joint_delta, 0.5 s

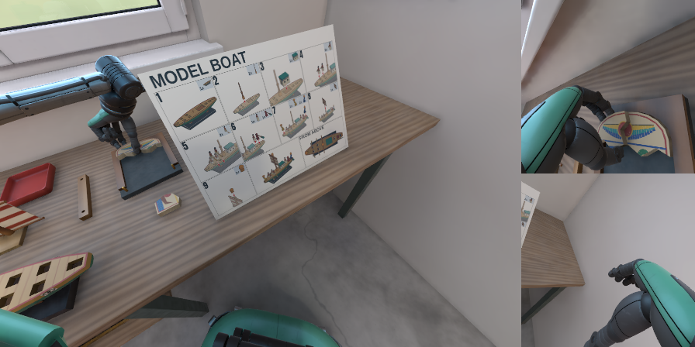R joints 85 100 -12 130 93 -85 33, 419 -341 348, 33 -11 -94, 94 1 33, 96, tips 15 -12 123, 21 106 124, 4 106 125, -13 107 122, -28 104 102. L joints 122 69 -108 94 58 -104 94, 531 491 43, -25 9 -96, -22 -97 -3, 46, tips 14 -15 124, 24 -75 125, 6 -77 125, -10 -42 56, -22 -42 51. Torso joints 107. Base. Camera 225 17 366, 61 16 -77, 18 -98 -6

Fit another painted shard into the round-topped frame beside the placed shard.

R501501499500500501500500t500500500 L498499500503494498505485t501488499i500506499m501507498r500500500l501501501 B500500500
